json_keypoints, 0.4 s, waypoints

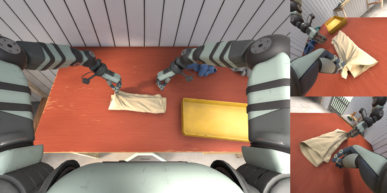R 494 -88 904, -24 0 -97, 0 100 0, 0, tips 13 47 102, 21 39 102, 4 38 102, -11 42 102. L 482 150 902, -24 0 -97, 1 100 0, 0, tips 11 -39 103, 19 -42 106, 3 -42 107, -11 -38 102. Base. Head 0 62. Camera 120 0 1517, 47 0 -88, 0 -100 0
{"right": {"points": [522.4, -88.2, 1020.6, 493.8, -98.2, 904.1, 493.8, -78.2, 904.1], "thumb": [13.1, 47.3, 101.5], "index": [21.5, 39.4, 101.9], "middle": [3.6, 37.6, 101.8], "ring": [-10.9, 42.4, 102.3]}, "left": {"points": [510.1, 149.5, 1018.6, 481.9, 159.8, 902.0, 481.7, 139.8, 902.0], "thumb": [11.1, -38.9, 103.2], "index": [18.9, -42.5, 105.7], "middle": [2.5, -41.7, 107.2], "ring": [-10.5, -38.1, 101.7]}, "base": [0.0, 0.0, 0.000], "head": [0.001, 1.082]}

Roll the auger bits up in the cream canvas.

{"right": {"points": [509.5, -78.9, 1037.0, 477.3, -127.1, 920.5, 495.8, -28.2, 918.0], "thumb": [8.0, -18.5, 99.4], "index": [23.0, 99.8, 95.6], "middle": [2.7, 97.5, 99.7], "ring": [-11.4, 96.6, 97.9]}, "left": {"points": [510.2, 149.6, 1018.7, 482.0, 160.1, 902.0, 481.8, 139.9, 902.0], "thumb": [19.1, -74.0, 77.7], "index": [14.3, -16.3, 90.0], "middle": [5.1, -26.4, 97.9], "ring": [-10.5, -38.9, 101.7]}, "base": [-0.1, 0.0, 0.000], "head": [0.004, 1.080]}
